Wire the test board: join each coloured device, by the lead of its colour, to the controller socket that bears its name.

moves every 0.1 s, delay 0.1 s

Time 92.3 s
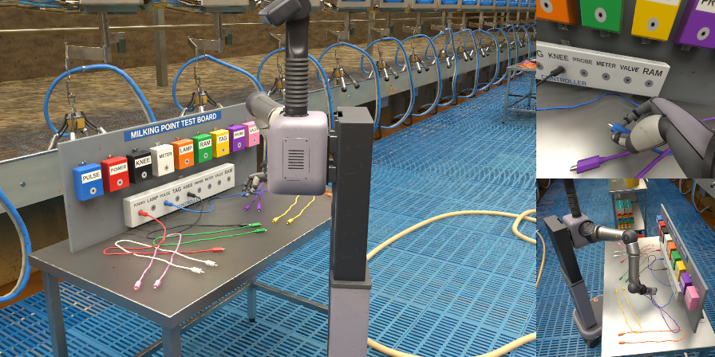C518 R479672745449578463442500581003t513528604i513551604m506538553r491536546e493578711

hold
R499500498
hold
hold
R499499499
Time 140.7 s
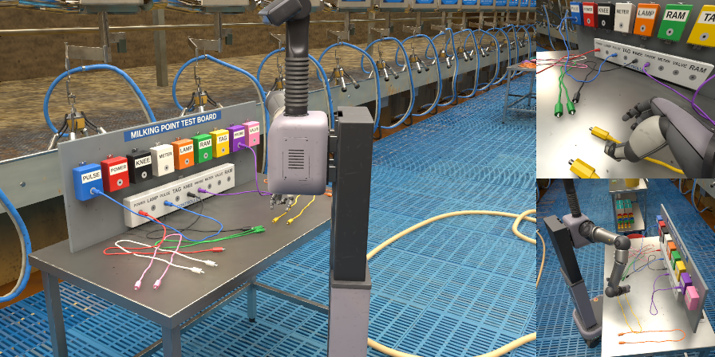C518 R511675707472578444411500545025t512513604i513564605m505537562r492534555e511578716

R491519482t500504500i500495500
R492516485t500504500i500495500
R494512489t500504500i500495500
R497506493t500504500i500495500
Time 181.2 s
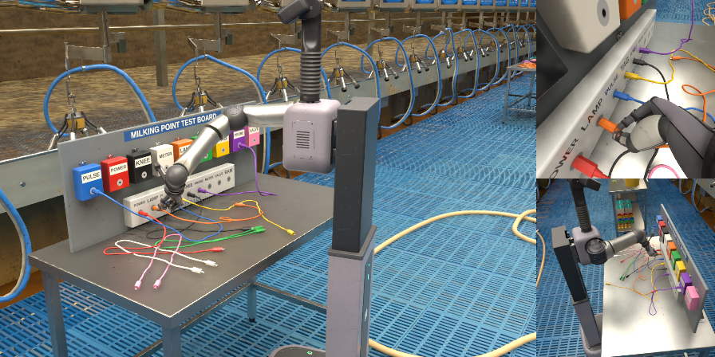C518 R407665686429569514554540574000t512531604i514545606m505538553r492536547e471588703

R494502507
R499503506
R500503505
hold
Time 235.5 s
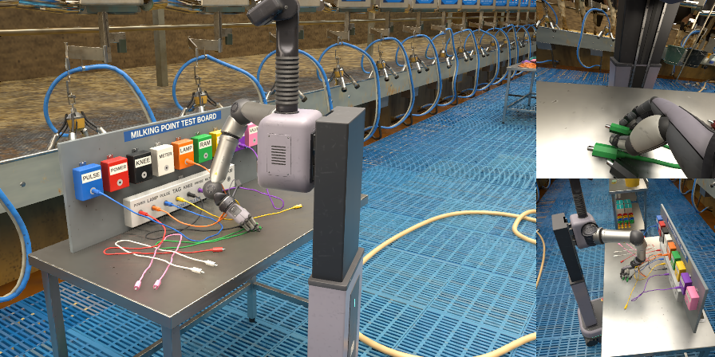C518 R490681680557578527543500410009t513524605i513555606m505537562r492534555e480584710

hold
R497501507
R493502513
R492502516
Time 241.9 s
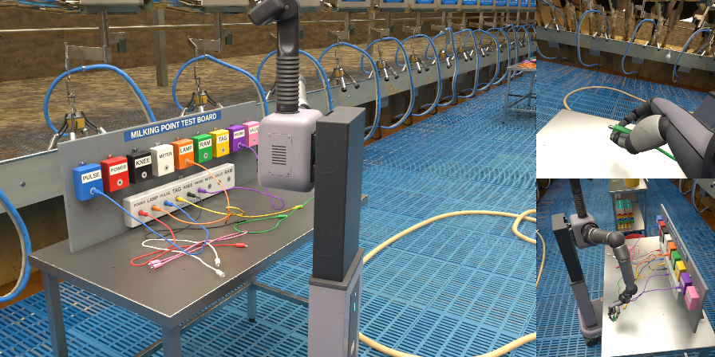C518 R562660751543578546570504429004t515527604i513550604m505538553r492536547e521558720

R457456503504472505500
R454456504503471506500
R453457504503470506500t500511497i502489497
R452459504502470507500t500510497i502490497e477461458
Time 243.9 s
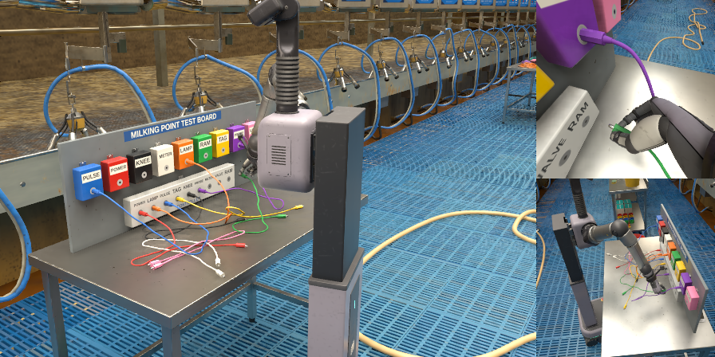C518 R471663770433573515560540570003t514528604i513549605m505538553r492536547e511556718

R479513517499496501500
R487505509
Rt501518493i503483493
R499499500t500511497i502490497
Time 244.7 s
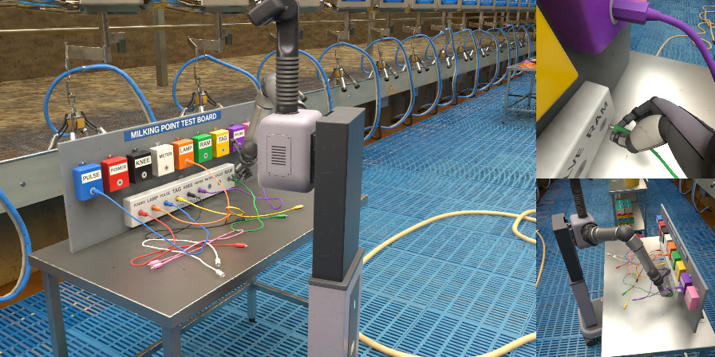C518 R467665774432572513557541571004t514528605i514550605m505538553r492536547e506561719

R495502501504503505500
R494502502
R495500502502502502500
R495499502
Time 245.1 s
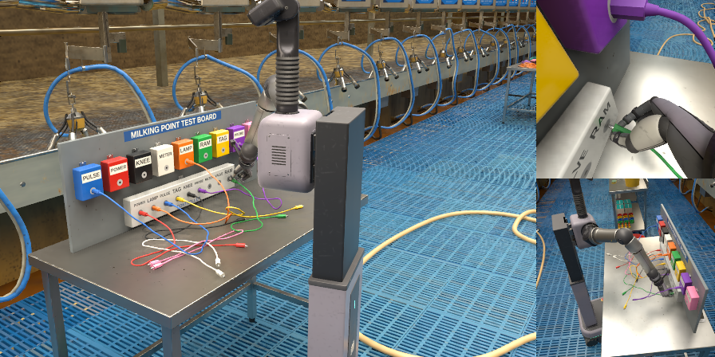C518 R465666775430569517558541571004t514528605i514550605m505538553r492536547e509564720

R496498501
R496497501
R496496501t502514495i502486495
R496496501t503516494i503483493
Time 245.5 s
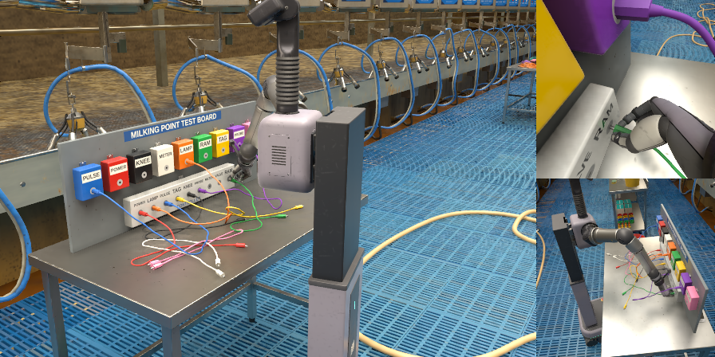C518 R464666775430569518558541571003t512528604i514551605m505538553r492536547e507564720

Rt503518493i503481492
Rt504520492i503478490
Rt504522491i502476489
Rt505523490i503475488
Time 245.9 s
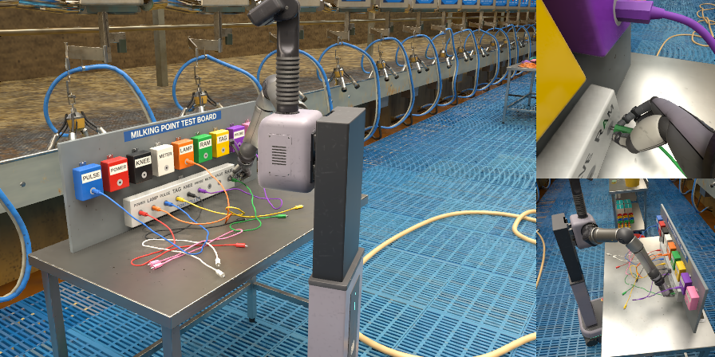C518 R464666776430569518558541570002t512529604i514550605m505538553r492536547e507564720

hold
hold
R496498500
R494498500
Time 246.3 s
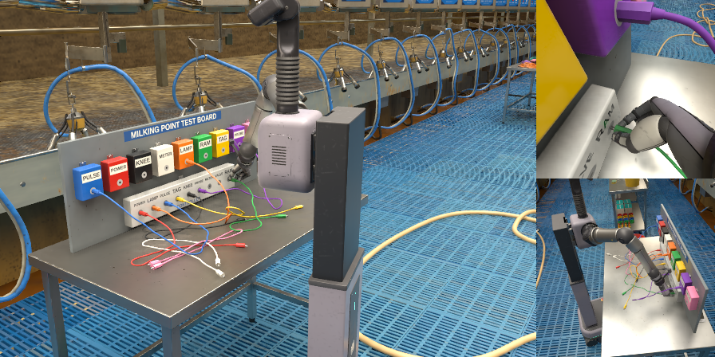C518 R464666775430569518558541571002t512529604i513550605m505538553r492536547e507564720

R492497500
R490496501
R489496501
R489496501
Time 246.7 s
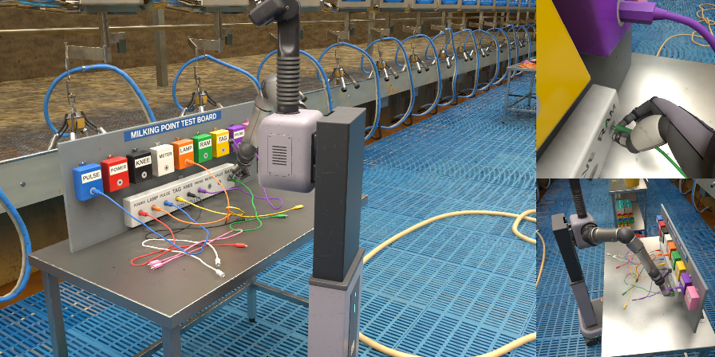C518 R463665776430569518558541570002t512530604i513551605m505538553r492536547e505564719

R490497501t506522490i505476488
hold
R493497500
R496498500
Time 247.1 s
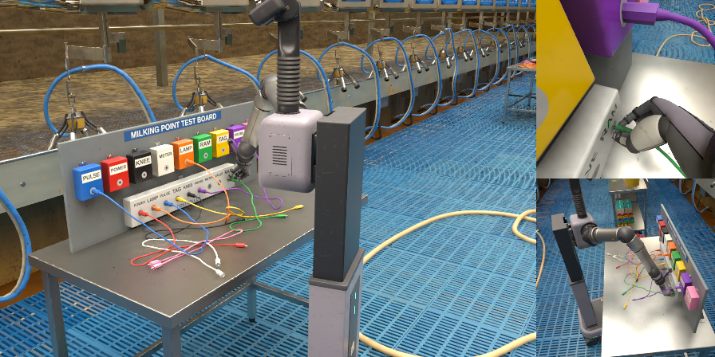C518 R463665775430569518558541570001t512531603i513552605m505538553r492536547e505564719

R497499500t506520491
hold
hold
R497498499t504518492i504477490
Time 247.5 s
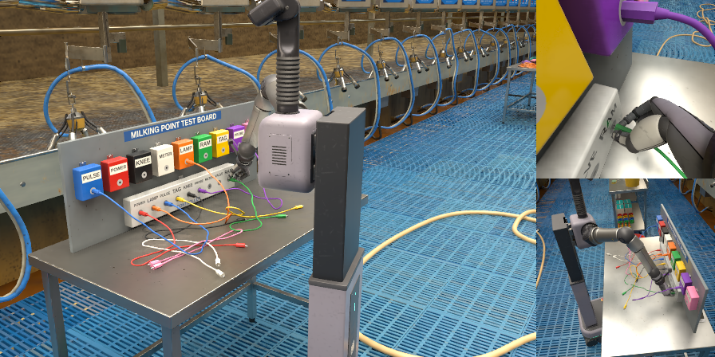C518 R463665775430569518558541571002t514531604i513552605m505538553r492536547e506564720

R498498499t502509497i502489497
R499498498t499500500i500501500
R501498498t499498500i499502500
R506499495500498500500t500497500i500502500
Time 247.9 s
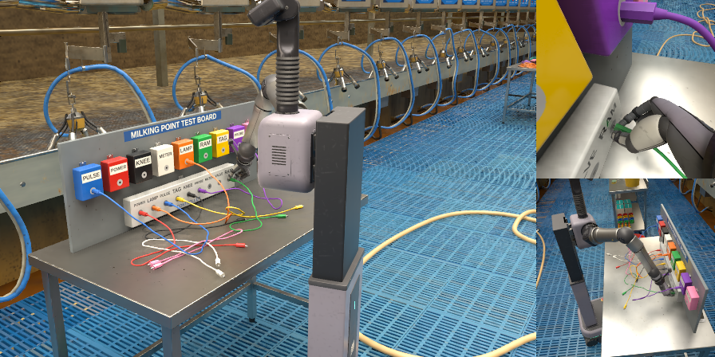C518 R463665775430569518558541571004t514529604i513554606m505538553r492536547e507564720

R513501492500496500500
R517502491500495500500i500501500
R516502491500496500500t500498500i500500499m500500501r500500501
R511501494501497500500
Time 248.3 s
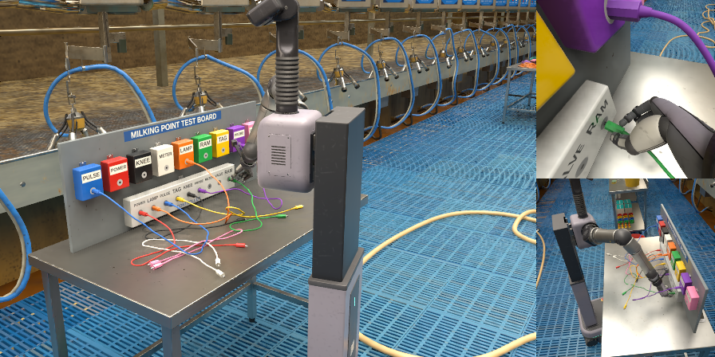C518 R468666772429569515554541573008t514526604i513555605m505538553r492536547e514564721

Rt499499500i500499500
hold
Rt499499500m500500502r500499503
Rm500499506r500499504
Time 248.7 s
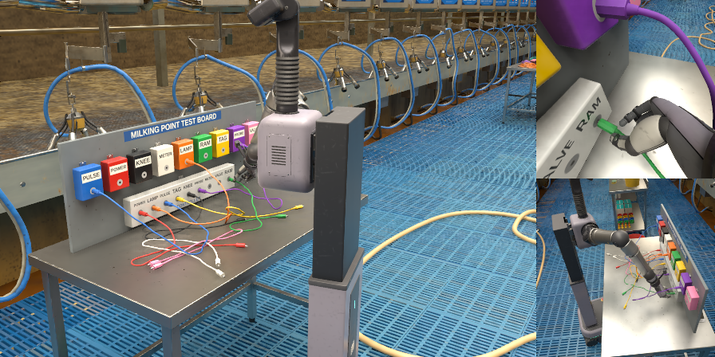C518 R469666772429569514553540575008t513525604i513555605m505538554r492536548e517564722

Rt499502501i500496500m500499509r500498507
R499500498t499503501i500495500
R499500496i500495500r500499504
Rt500505500i501494500
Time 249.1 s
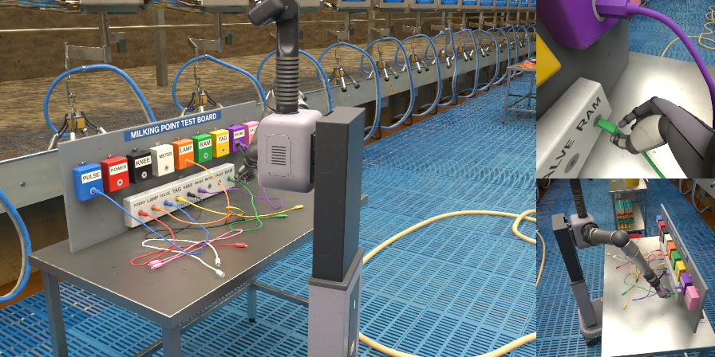C518 R469666771429569514553540574003t512527605i513550606m505537563r492534555e517564722

R499499498t500506500i501494500
Rt500506500i501494500
Rt500503499i500497499
Rt501505497i501494497m500500498r500500498
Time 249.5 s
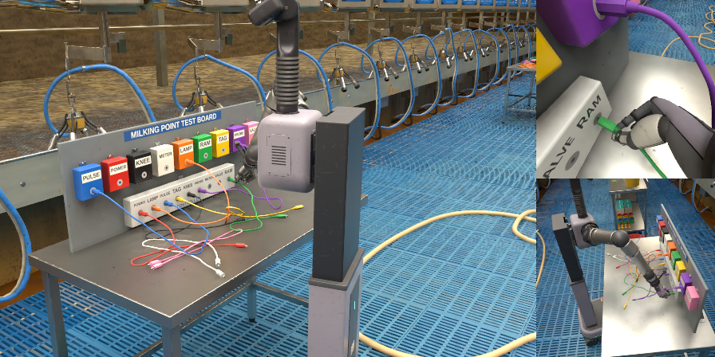C518 R469666771429569514553540574000t512530605i513547607m505537563r492534556e516564722

R498499500t501510497i502490497m500500497
Rt501510498r500500497
Rt501510498m500500497
R498499500500500500500t501510497i501489496m500500497r500500498
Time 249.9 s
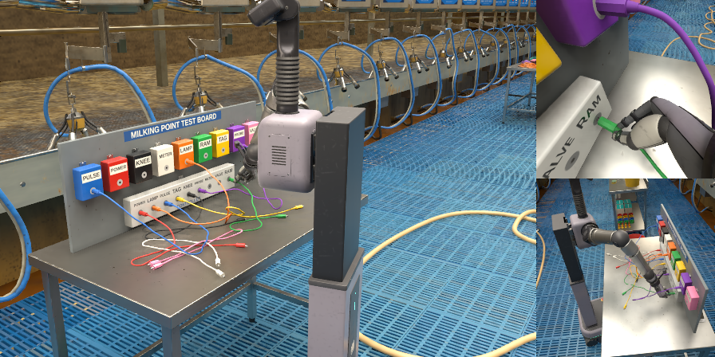C518 R469666771429569514553540574000t512531605i514547607m505537559r492534552e516564722

Rt501511497i501488496r500500498
Rm500500497r500500498
Rr500500498
Rm500500498r500501498
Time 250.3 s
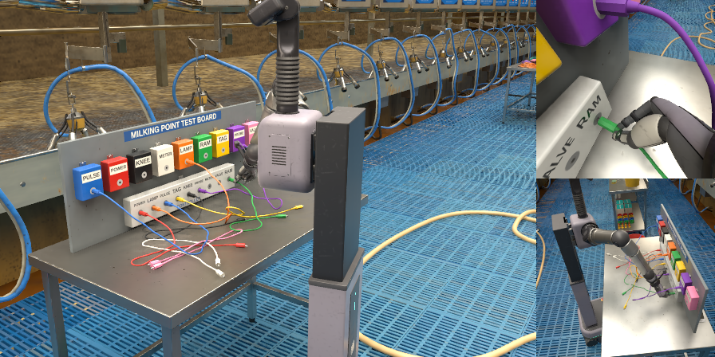C518 R469666771429569514554540574000t512532605i513547606m505537556r492534550e516564722

Rt502512496i503486495
Rt503519493i504480492
R498498501t503523490i504476489m500501499r500501499
R497497503i504476489m500501498
R496496503r500501498
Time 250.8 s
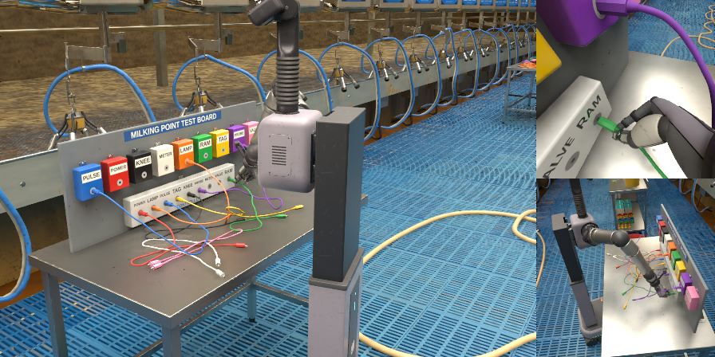C518 R469666771429569514554540574000t512533605i513546606m505538554r492535548e516564721

R494496503
R491496503
R488496503
R486495503
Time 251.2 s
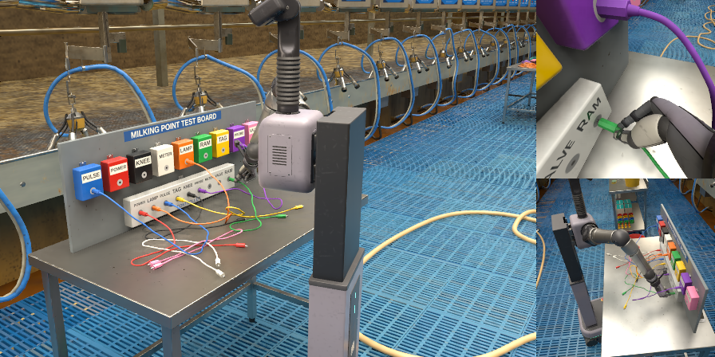C518 R469666772429569514554540574000t511533605i513547606m505538553r492536547e514563721

R486496504
R486496504
hold
R489498504
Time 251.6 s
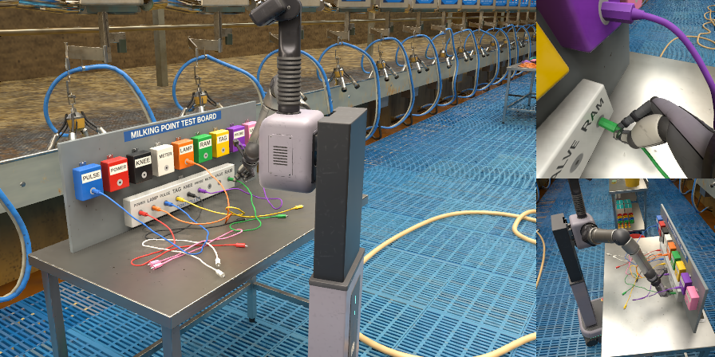C518 R468665772429569514554540574000t511533605i513548607m505538553r492536547e513563721

R495499502
R500500500
R500501499
hold
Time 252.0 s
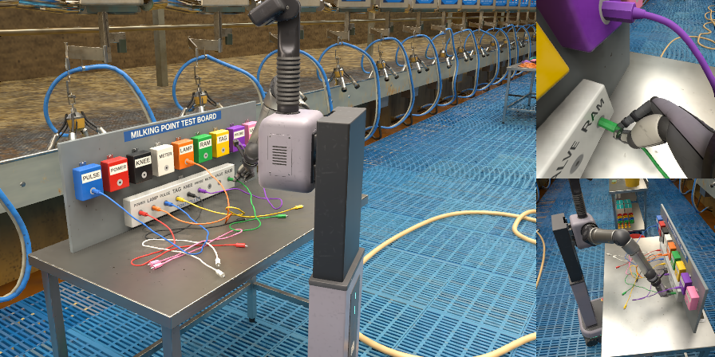C518 R468666772429569514554540574000t512533605i513547607m505538553r492536547e515563721

R499500500
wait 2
R499499499t503517493i504479491
R500499499t501502498i501495497m500499504r500499503
R501499499t501484500i500514499m500500506r500500506
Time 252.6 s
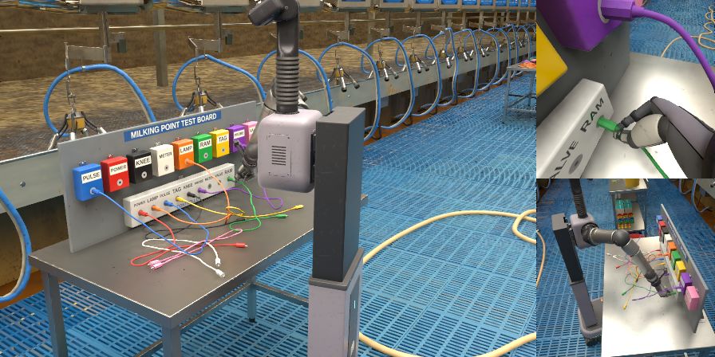C518 R468666772429569514554540574000t512532605i513547606m505537554r492536547e515564721

R502498497t500479500i499521499m500499508r500500506
R508495493t500478500i499523499r500499505
R515491487t500488500i499512500
R519480477t500496500i500503500r500499502
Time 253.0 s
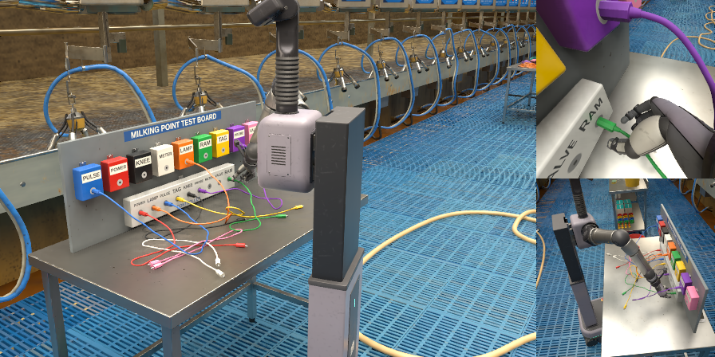C518 R470665771429569514553540574027t512512605i512568605m505536561r492535554e518562721

R518468468m500500501
R507455463
R496447463i500499500
R487444465
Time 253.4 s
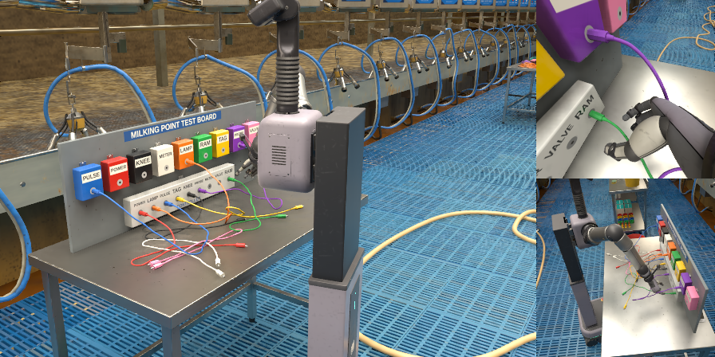C518 R474650759428568514553540574029t512511605i513568605m505536562r492534555e521547714

R483447469
R483456475
R486466481
R492480488
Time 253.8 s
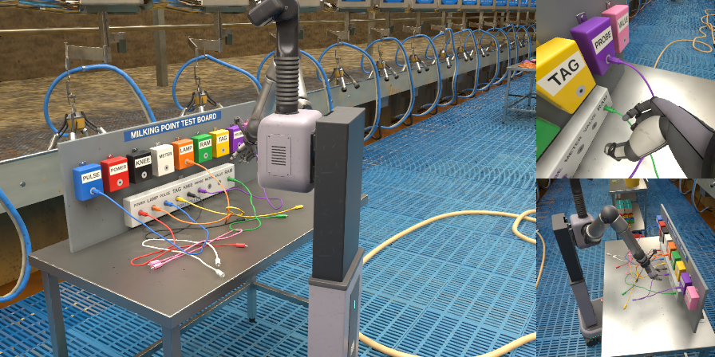C518 R469635750429569514554540574029t512511605i513568605m505536563r492534555e515532699

R496490494
hold
hold
hold
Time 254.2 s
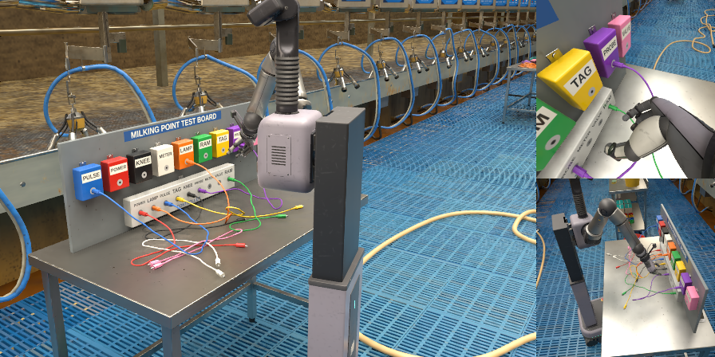C518 R468632748429569514553540574029t512511605i513568605m505536563r492534555e514530697

B496499503
B486496513
B472493525
B459490537
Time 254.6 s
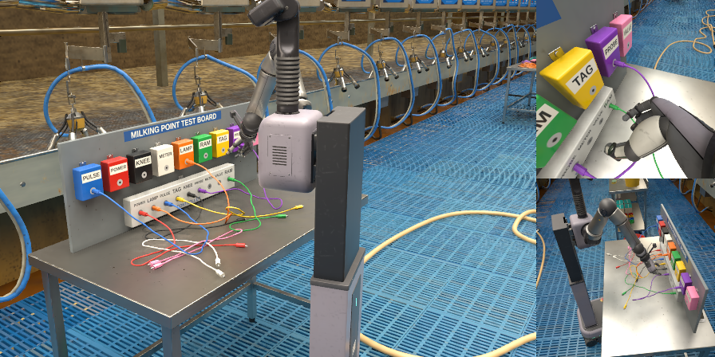C518 R467632746429569512552540576029t512511605i513568605m505536563r492534555e517530695

B450487545
B445485548
B446486548
B452487543
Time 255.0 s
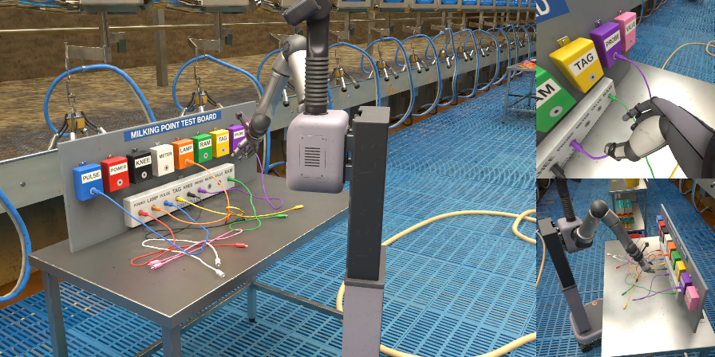C518 R474631735427569502541540582029t512511605i513568605m505536563r492534555e529530692

B462490535
B475493523
B489497510
R496501499
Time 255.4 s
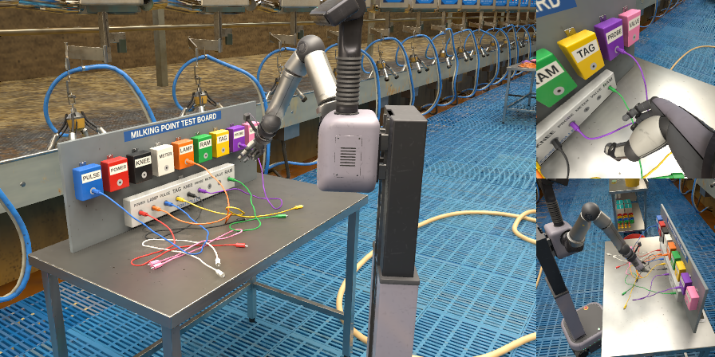C518 R478631728427568495533540585029t512511605i513568605m505536563r492534555e535530690

hold
hold
hold
hold
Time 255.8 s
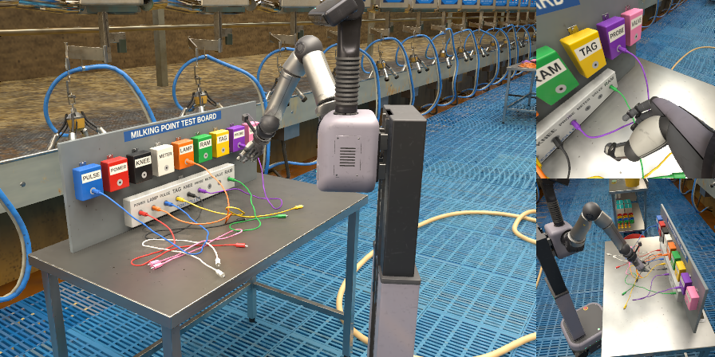C518 R477632728428569496533540585029t512511605i513568605m505536563r492534555e535530691

hold
hold
R496502492502495499500
R493504483505489499500
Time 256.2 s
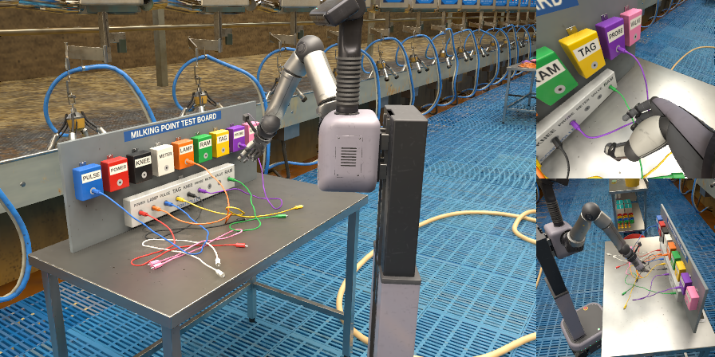C518 R477632728428569495533540586029t512511605i513568605m505536563r492534555e535530691

R489508472509481498500
R485511464512475499500
R482513457514470499500
R480514454515468501500
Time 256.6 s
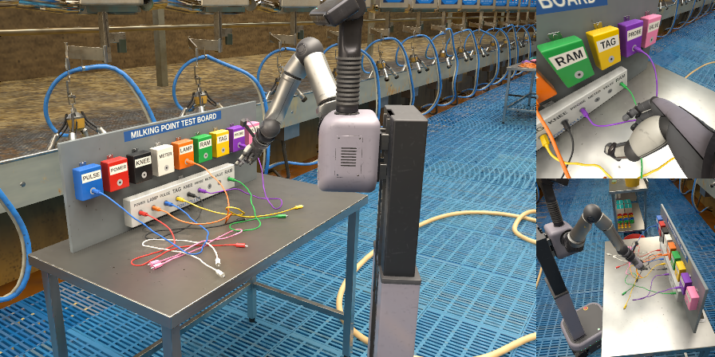C518 R472636716432572484507527596029t512511605i513568605m505536563r492534555e534533695

R479515452515467502500
R479515451515466504500
R480515451514466506500
R481515450513466507500
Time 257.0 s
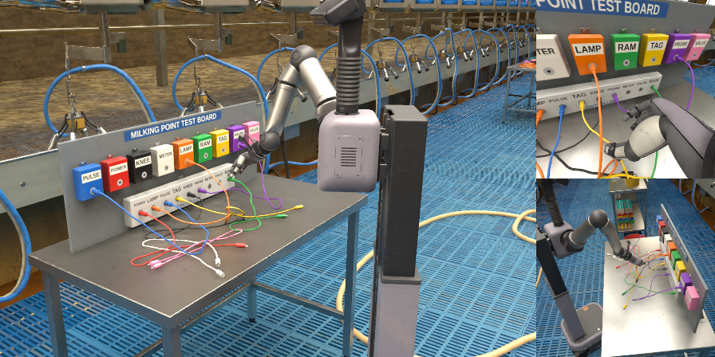C518 R465642699439574471465508593029t512511605i512568605m505536563r492534555e528541701

R482516448510465507500
R484516447508465507500
R486516446506465507500
R488516444504465506500
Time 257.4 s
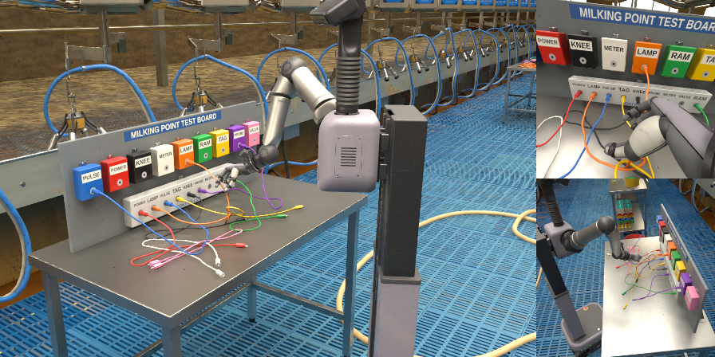C518 R459648679449573455429494570029t512511605i512568605m505536563r492534555e521552704

R490516443502465504500
R493516442501465502500
R495516440499466501500
R496516439499466499500
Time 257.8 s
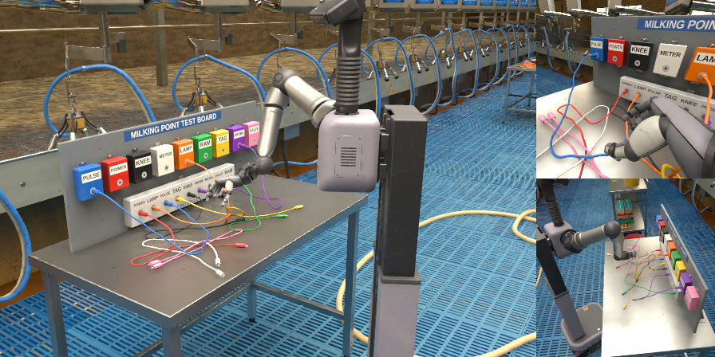C518 R456653661466572440409489539029t512511605i512568605m505536563r492534555e513560704

R498516438499466497500e474520486
R499516438499467495500e473519482
R499516437499467495500e472521479
R499516437500467495500
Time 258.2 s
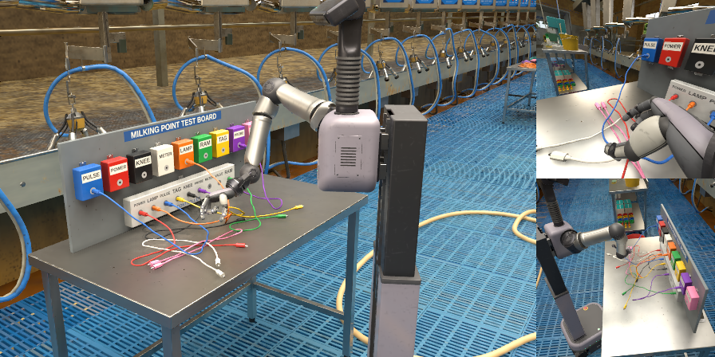C518 R456658638496572430400492499029t512511605i512568605m505536563r492534555e504568698

R499517438501467495500
R500519439501468495500
R502522442501470496500
R504523449501473497500
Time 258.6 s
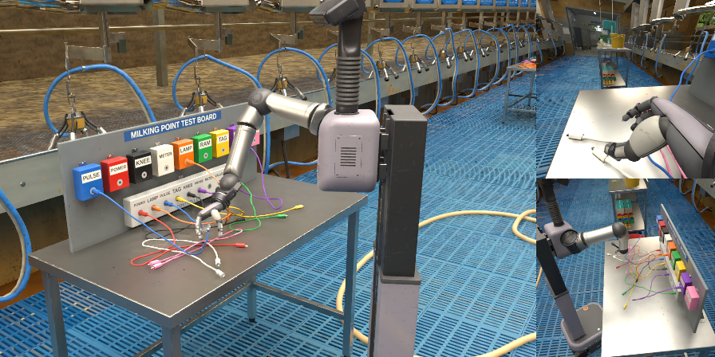C518 R457665617527571435409498459029t512511605i512568605m505536563r492534555e491574680

R505522464501480498500
R505519478500487499500
R504512490500494500500
R502505496
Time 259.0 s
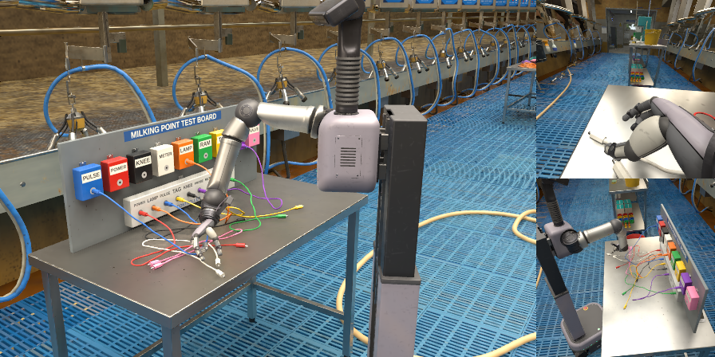C518 R459673605544570444421500439029t512511605i512568605m505536563r492534555e486580666

hold
hold
R505505495500501500500t500504500i500496500
R510511491500502501500t500505500i500495500
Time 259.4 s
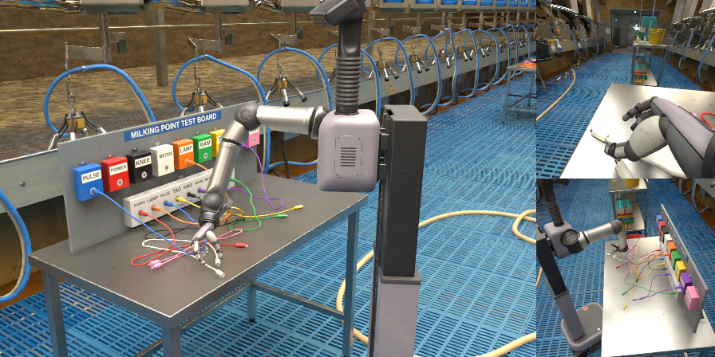C518 R459673604544571444421500438029t512511605i512568605m505536563r492534555e486580666

R514517487500504501500i500495500
R515518486500504501500t500505500i500495500
R513515488500504500500t500505500i500494500
R510511490500503500500t500505500i500494500e502514507
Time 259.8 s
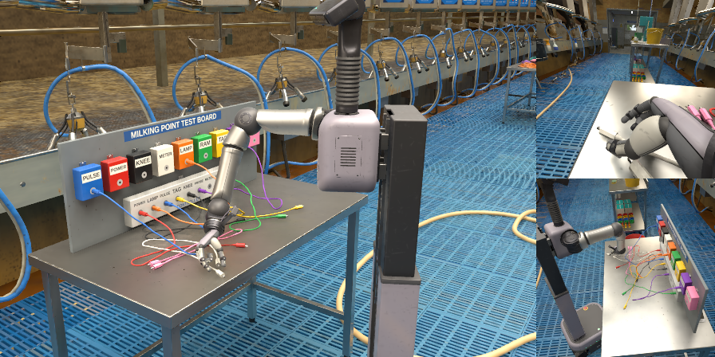C518 R464680599541571442419500442019t512517605i513560606m505536563r492534555e486586668

R506506494t500505500i500494500e502510507
Rt500506500i500494500e501505504
Rt499505500i500494500
Rt499506500i501494500
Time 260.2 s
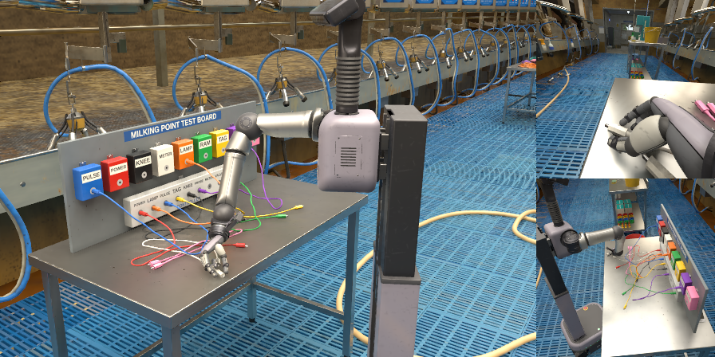C518 R465681598540571441418499443011t514522605i513555606m505536563r492534555e486589669

Rt499506500i501493500
Rt499507499i501493499
Rt498503499i500497499
Rt499512496i501489496m500500499r500500499
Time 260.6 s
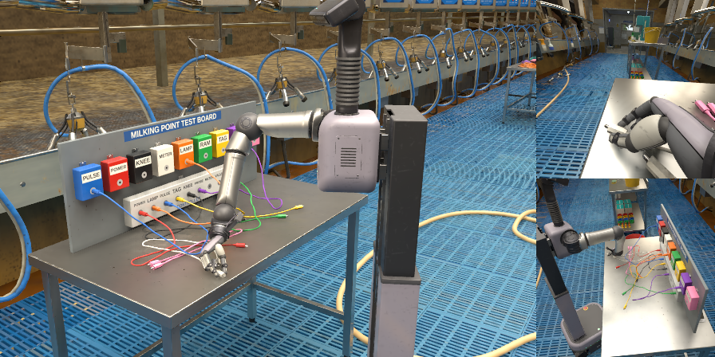C518 R465681598540571441418499443005t514526605i514550606m505536563r492534555e486589669

R501498500t500521492i503480491m500500497r500500497
R501493500t502527488i505475487
R500486500t502522491i504477489m500500497
R500480499t502514495i501485494m500500497r500500498
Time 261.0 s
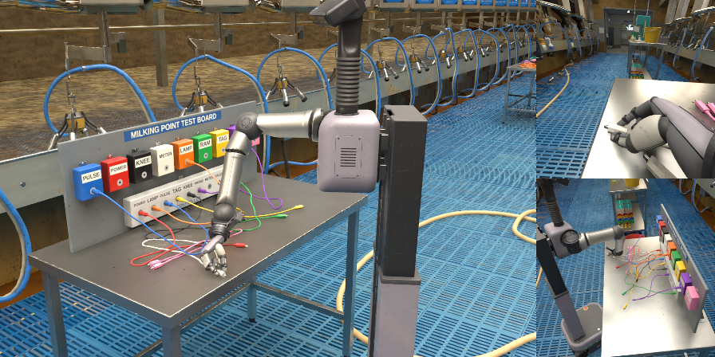C518 R465679598540571442418500443002t513528604i514549606m505536560r492534552e486587670

R500478499t502511497i502488496r500500498
R500478499t502512496m500500497r500500498
R501485499r500500498
R501492500m500500497r500500498
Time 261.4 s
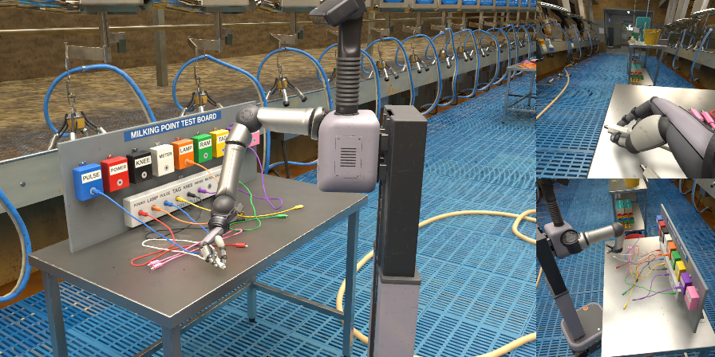C518 R465673598540571442418500443003t513527605i515549606m505537557r492534550e487580671

hold
Rm500500498r500501498
hold
R500498500500501500500
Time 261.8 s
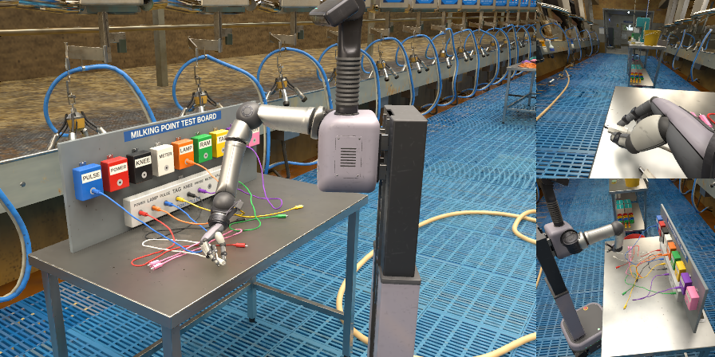C518 R465672598540571442418500443003t513527604i515550606m506537554r492535548e487580671

R500490503500504500500t503512496m500501499r500501499
R499481508501509500500e510492528
R498472522501516499500e518487543
R497468536501522498500e524477546
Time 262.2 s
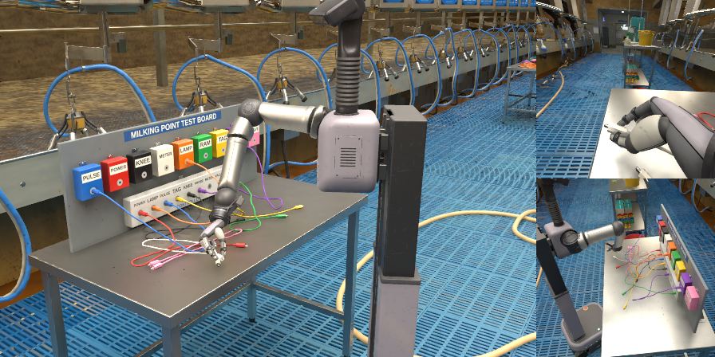C518 R464666601534571438412500452004t515527604i515550606m505538553r492536547e490577679

R497468549501526498500
R496470555501529498500
R494471558501530498500t501514496i501484494
R493471560501531498500t502517494i502482492
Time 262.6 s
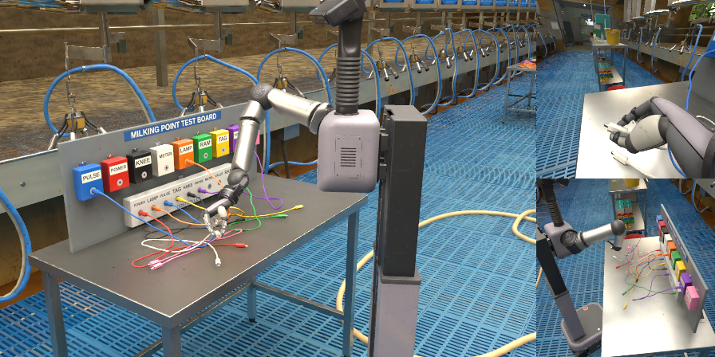C518 R462655620513571431401503484004t515527604i514549606m505538553r492536547e500564691

R493471561501530498500t502519493i502480491
R493471561501530497500t502522491i501478489
R493471560500530497500t505524490i498476487
R493471559500531498500t507525489i500475486
